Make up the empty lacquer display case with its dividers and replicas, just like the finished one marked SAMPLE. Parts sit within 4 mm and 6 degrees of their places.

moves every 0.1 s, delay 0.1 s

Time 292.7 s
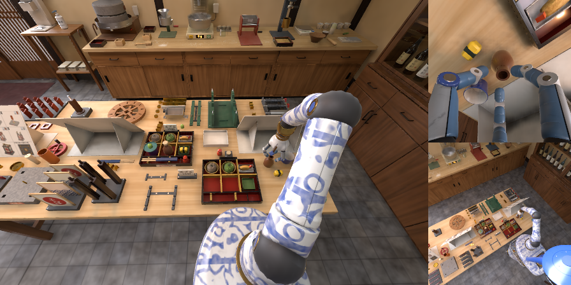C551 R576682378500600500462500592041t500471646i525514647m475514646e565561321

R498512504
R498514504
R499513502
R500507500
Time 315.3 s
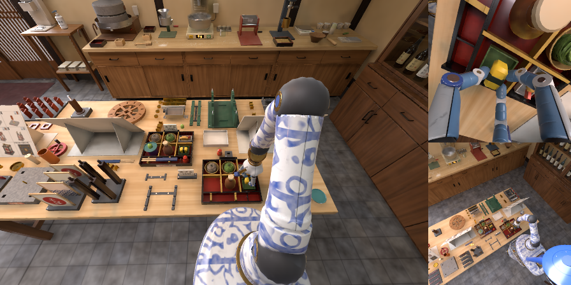C551 R543692349501600495501505600024t500474647i515510644m487511644e543553320

R501514500
R500509500
R500504500
R500501500
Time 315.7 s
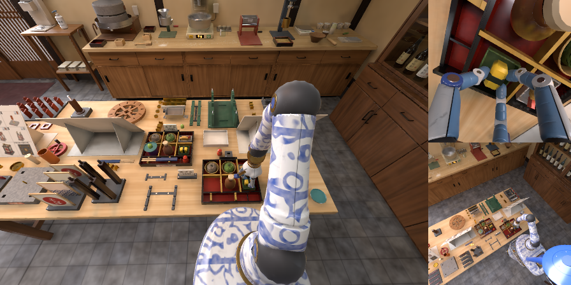C551 R543696349501600495501505600024t500474647i515510644m487511644e543557323

hold
hold
R500500500t500511496i500496499m502495498
R500501500t500499500i499500500m501500500
Ri501500500m499500500
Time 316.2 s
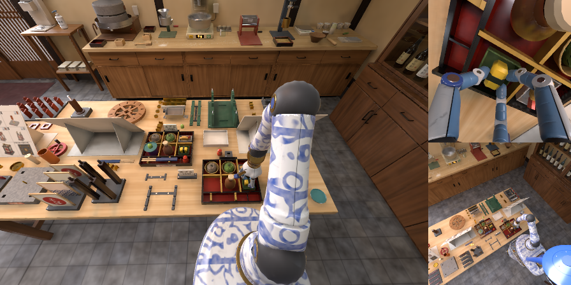C551 R543696349501600495501505600025t500474647i514511644m487512644e543557324

Rt500499500i502500500m498500500
Rt500499500i503501500m497500500
R500498500t500498499i504501500m496501500
R500492500t500494499i510504501m489504501
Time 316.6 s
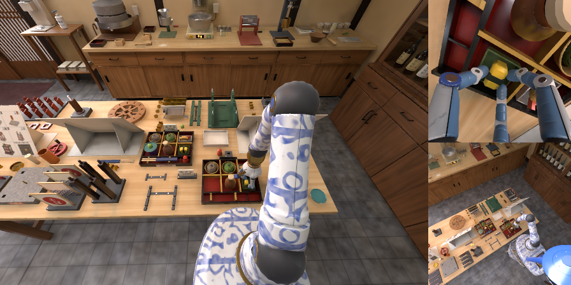C551 R543696349501600495501505600031t500471647i517512644m484513645e543557323

R500485500i510504502m489504502
R500481499t500498500
R500482499499501500500m495501501
R500489500i502501501
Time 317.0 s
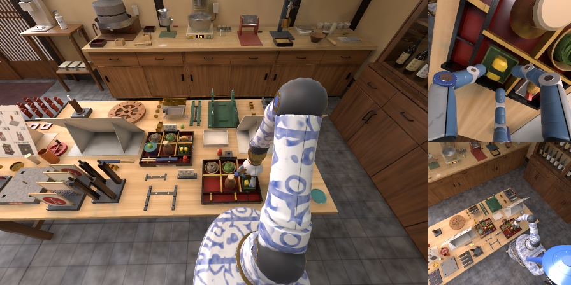C551 R543689349501600495501505600047t500467647i526516646m474516646e542552318

R500497501500500500500t500501500
hold
Ri501500500
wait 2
R501492500t500495500i505503500m495503500
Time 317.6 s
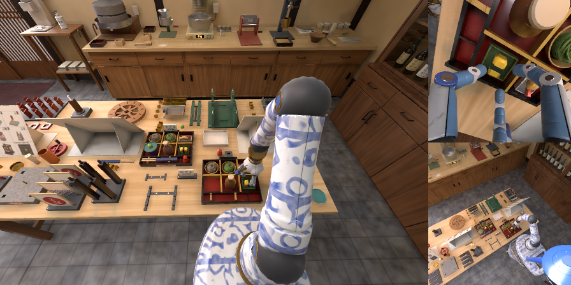C551 R543688349501600495501505600048t500468647i528516647m473516646e542551318

R505484502500499500500t500489500i509505500m490505500
R518481510500496500500t500485500i513508500m486508500
R532482519500494500500t500487500i511506500m488506500
R543487525501492501500
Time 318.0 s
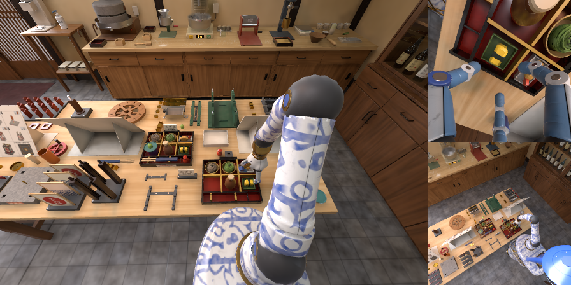C551 R551680353501600495496505600077t500453647i540523647m460523647e547548313

R549492528501491501500t500497500
R552496530501491500500i502501500m499501500
R552498530501490500500
R552500529502490500500
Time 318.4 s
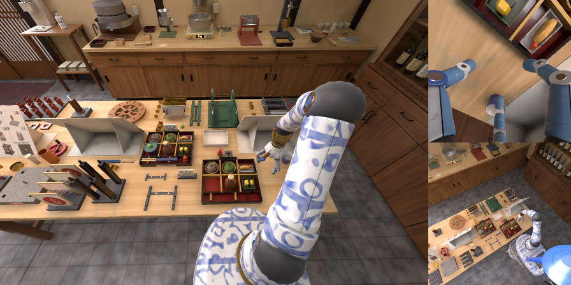C551 R574678367500600496481503598083t500450647i543525647m457525647e561554316

R551502528502491500500
R549505528502491500500
R546508527502491499500
R540514524502492499500
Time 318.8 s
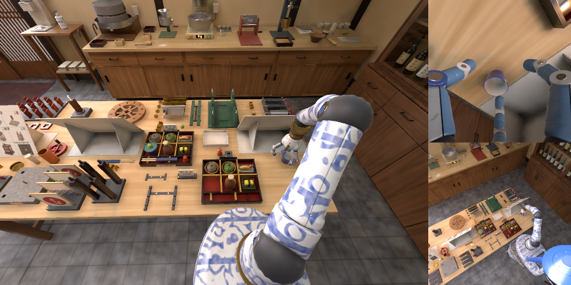C551 R595680379500600498467501594083t500450647i543525647m457525647e573566321

R533519520501494499500
R519521512501496499500
R506519505
R500511501
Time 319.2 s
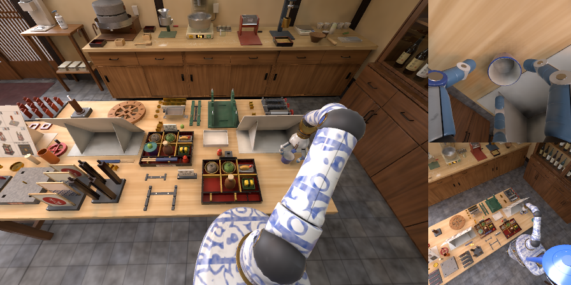C551 R605688385500600499461501592084t500450647i543525647m457525647e579577325

hold
hold
hold
hold
R498505504
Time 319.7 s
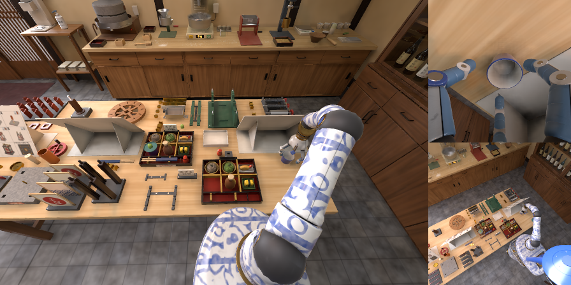C551 R605689385500600500461500592084t500450647i543525647m457525647e579577325

R496511507
R497514506
R499514502
R500508500
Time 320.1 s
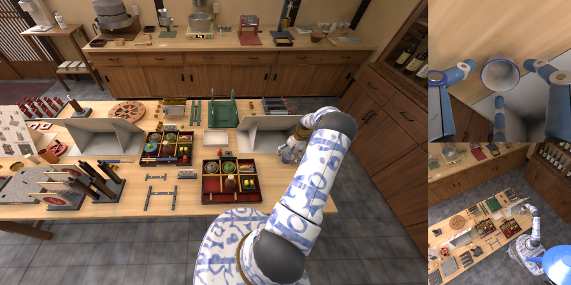C551 R604694387500600500461501592084t500450647i543525647m457525647e579582328

hold
hold
Rt500503500i498499500m502499500
Rt500508500i493496500m507496500
Rt500512500i490494500m510494500
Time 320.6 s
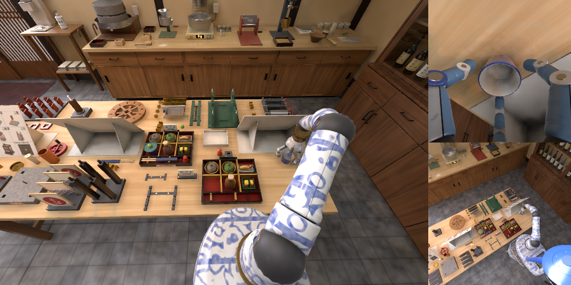C551 R604696387500600500461500592081t500452647i542524647m458524647e579582328

Rt500512500i490494500m510494500
Ri493496500
Rt500504499i495497499m505497499
Rt500507498i490495497m509495497
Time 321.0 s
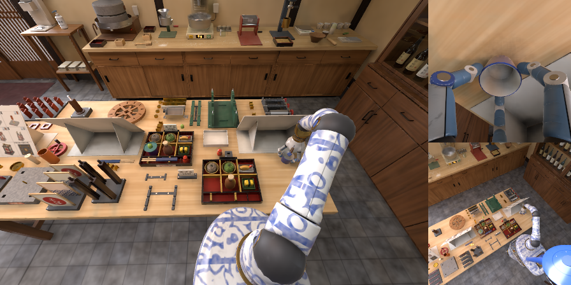C551 R604696387500600500461500592059t500463647i533519647m467519646e579582328

Rt500510497i487492496m513492496
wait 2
R500491500m512493497
R500481500
R500467499
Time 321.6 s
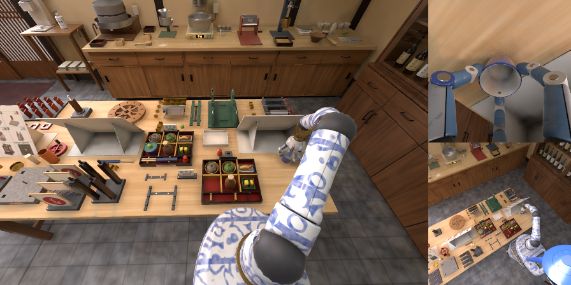C551 R604692387500600500461500592059t500463647i533519647m467519646e579580327

R499455499
R490449496500498501500e493468482
R479450492500496501500e488465480
R464461486499494500500e481463480
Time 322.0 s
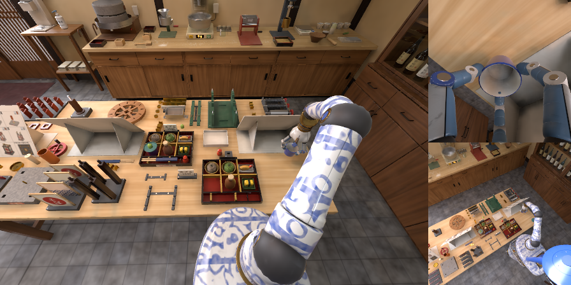C551 R599671385500600501459499591059t500463647i533519647m468519646e574565319

R450475482499492500500e476466482
R444486480499490501500
R443493478499489501500
R441497478499490500500
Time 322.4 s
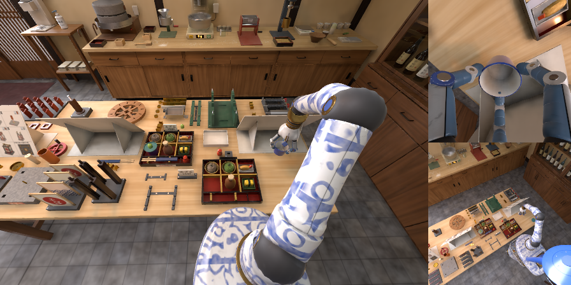C551 R576663376500600501446500584059t500463647i533519647m468519646e563551311

R441499478499490500500
R441500478499489501500
R442500478499490501500
R442500478499490501500
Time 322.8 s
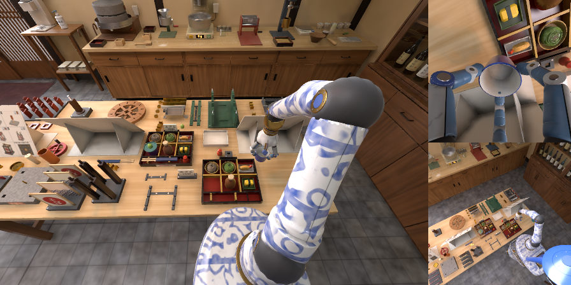C551 R550663366501600500434500575059t500463647i533519647m468519646e552544306

R442500478500490501500
R442501478500490501500
R442502479499489501500
R445504480499490500500
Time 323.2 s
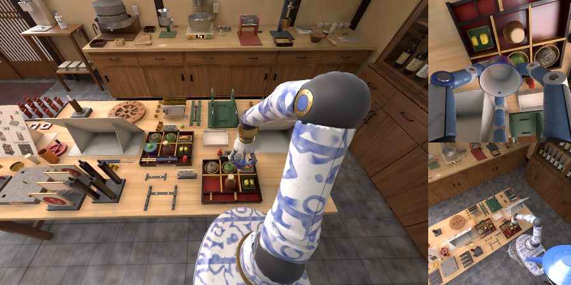C551 R524663356501600500423500563059t500463647i533519647m468519646e542541303

R447508480500491500500
R450515482500491501500
R456522484499492501500
R468531488499494501500
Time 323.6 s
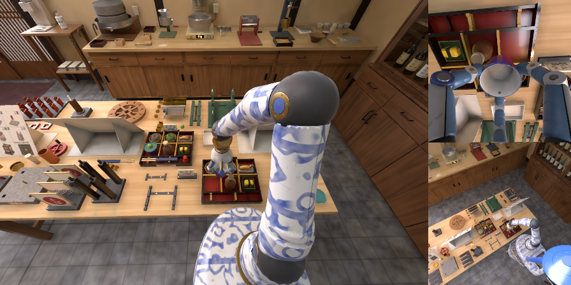C551 R502670348501600500415501552059t500463647i533519647m468519646e532543307

R480536492500496501500
R491531497
R498521499
R500510500
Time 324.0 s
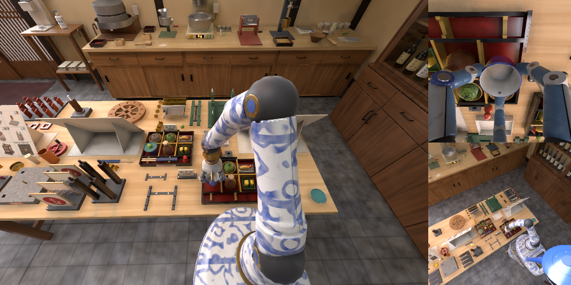C551 R497683346501600500413501550059t500463647i533519647m468519646e525550315

R500503500
hold
hold
hold
R499506499501500500500
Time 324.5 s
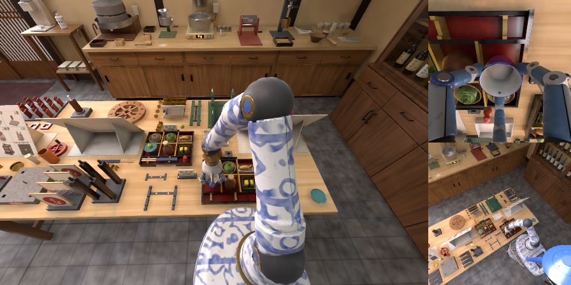C551 R497684346500600500413500550059t500463647i533519647m468519646e525551316

R499512498
R499516499501500499500
R500517500
R499514499
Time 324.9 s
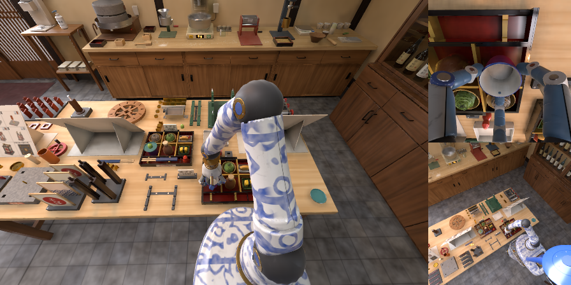C551 R497691345501600501413500550059t500463647i533519647m468519646e520554319

R500509500
R500504500
R500501500
hold
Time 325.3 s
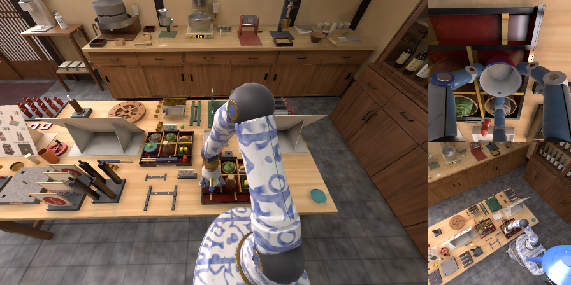C551 R496694345501600501413500550059t500463647i533519647m468519646e519556320

hold
R500500500t500505499i494497499m506497499
Rt500501500i499500500m501500500
Rt500499500i501500500m499500500
Rt500498500i501501500m499500500
Rt500498500i502501500m498501500
R500499500t500497500i502501500m498501500
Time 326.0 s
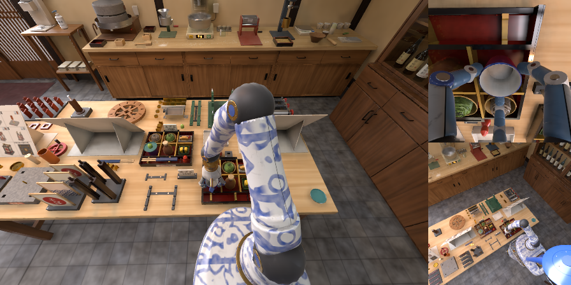C551 R496694345501600501413500550063t500461647i535520647m466520647e519556320

R500492500t500494500i504502500m495503500
R501484500m496502500
R501481499
R500482500m499501500
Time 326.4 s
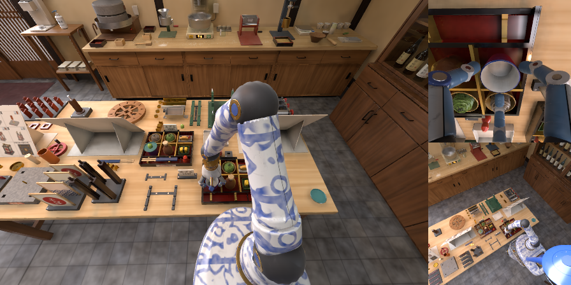C551 R497689345501600502413500550072t500456647i538522647m462522647e521552317

R500489500
hold
hold
hold
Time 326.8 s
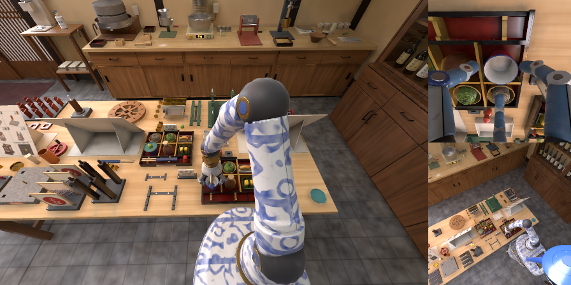C551 R497685345501600501413500550073t500455647i538522647m461522647e523551316

R501491500t500497500i503502500m498501500
R506483499t500492500i507504500m493504500
R521481497t500491500i508505500m492505500
R538483495
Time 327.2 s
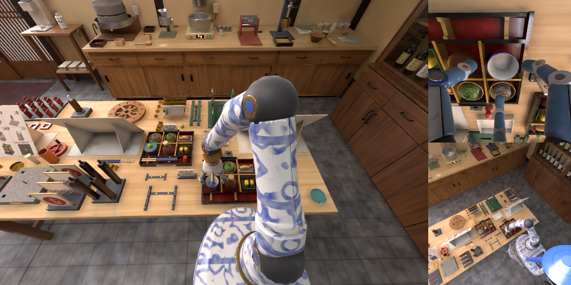C551 R501679345501600502413500549086t500448647i544525647m456525647e528547311

R551487493
R558492492499500500500
R560496491
R560499491
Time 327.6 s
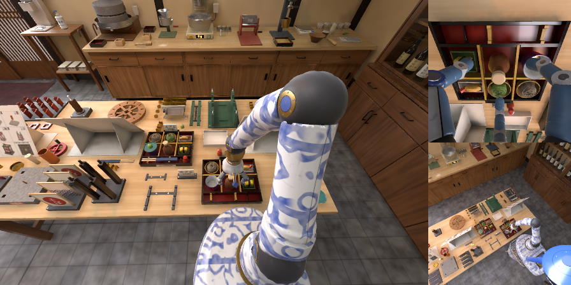C551 R525675342500600502413499549092t500446647i547527647m453527647e542541304

R561500491499501500500
R561500492
R561500492
R560500492
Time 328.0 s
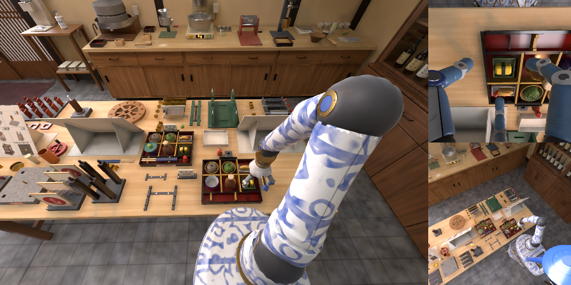C551 R553675338499600501413499550092t500446647i547527647m453527647e556541298

R560500492
R561500492499500499500e532505487
R561499492
R561500492
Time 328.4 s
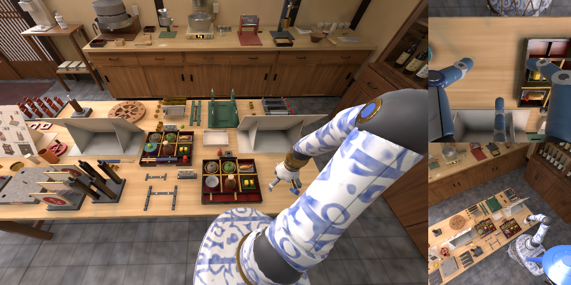C551 R580675335499600500413499550092t500446647i547527647m453527647e570543292

R560501492
R560501492
R558505492
R556510492
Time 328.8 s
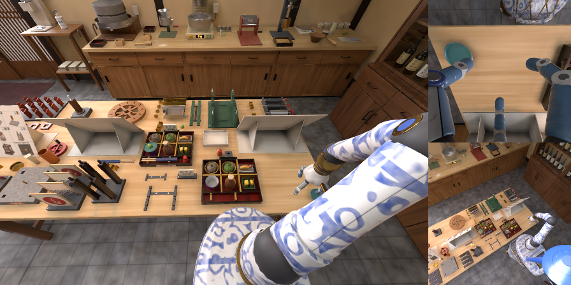C551 R606677331499600500413499550092t500446647i547527647m453527647e583549287

R551517494500500500500
R545524495
R532532496
R519537498
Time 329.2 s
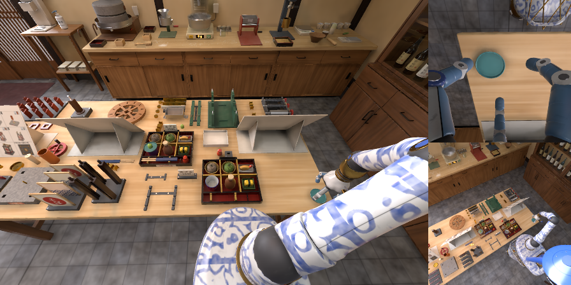C551 R626687328498600500413498550092t500446647i547527647m453527647e597561287

R508532500
R501523502
R499512501
hold
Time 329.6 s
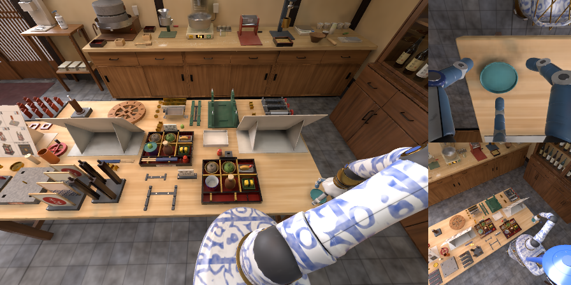C551 R628698328499600500413499550092t500446647i547527647m453527647e601568290

hold
hold
R501503507499500499500
R502507512
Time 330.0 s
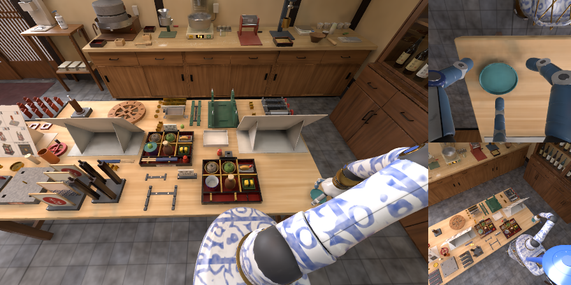C551 R628698330500600500413500550092t500446647i547527647m453527647e601568292

R501510510
R501512505
R500508502
hold
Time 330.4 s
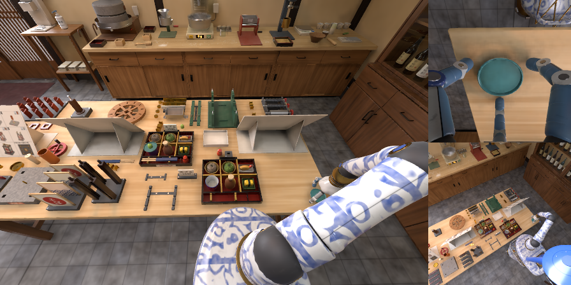C551 R629703332500600499413500550092t500446647i547527647m453527647e602572295

hold
Rt500503500i498499500m502498500
Rt500508500i493496500m507496500
Rt500512500i490494500m510494500
Rt500512500i490494500m510494500
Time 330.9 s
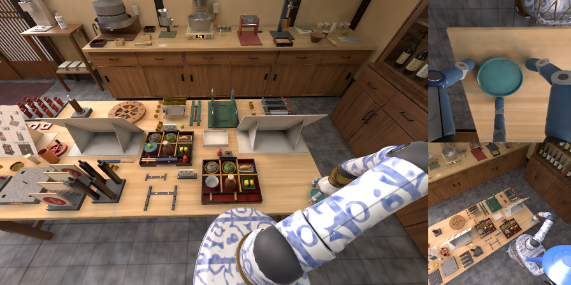C551 R629703332500600500413500550083t500451647i543525647m457525647e602572295

Rt500511500i490494500m510494500
Rt500503499i495497499m505497499
Rt500506498i490494498m509495498
Rt500510497i485491496m514492496
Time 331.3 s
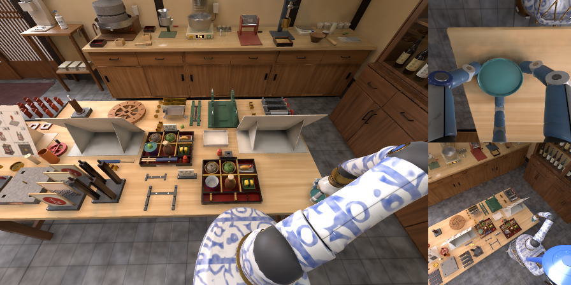C551 R629703332500600500413500550069t500458647i537522647m463521647e602572295

Ri486492496
hold
hold
R500491500
R500480500
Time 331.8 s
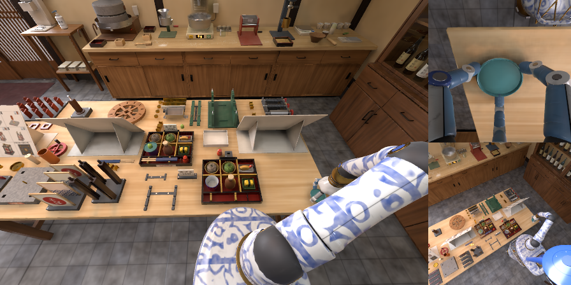C551 R628702332500600500413500550067t500459646i537521646m464521646e601571294

R500467500
R499455500
R491448501
R481448501
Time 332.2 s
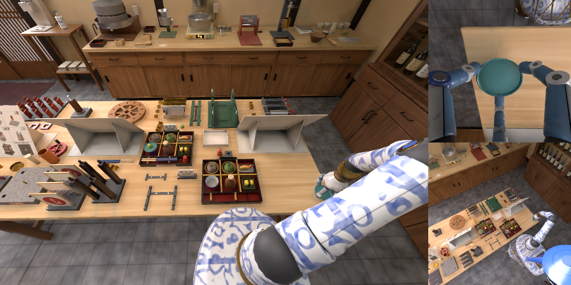C551 R628686332501600500413501550067t500459646i537521646m464521646e594559288

R464461504
R449477506
R441490507
R438497507
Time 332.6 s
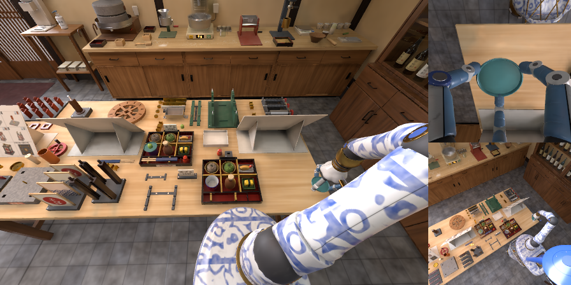C551 R610671334501600500413501550067t500459646i537521646m464521646e580547287

R437500507
R437500507
R438500507
R438501507
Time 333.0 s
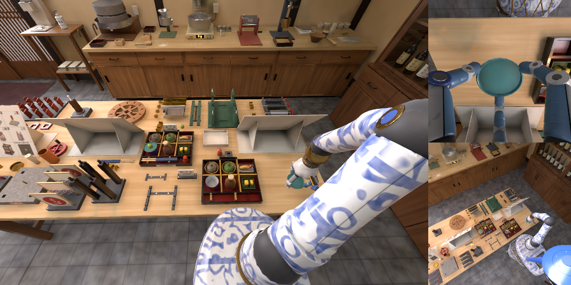C551 R583671337501600500413501550067t500459646i537521646m464521646e567542291

R438501506500500501500
R438500507
R437500507
R437500507
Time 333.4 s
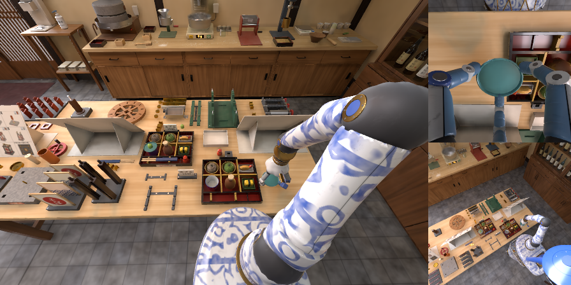C551 R555671340501600499413501550067t500459646i537521646m464521646e555540296

R438500507
R438500507
R438500508
R438501508
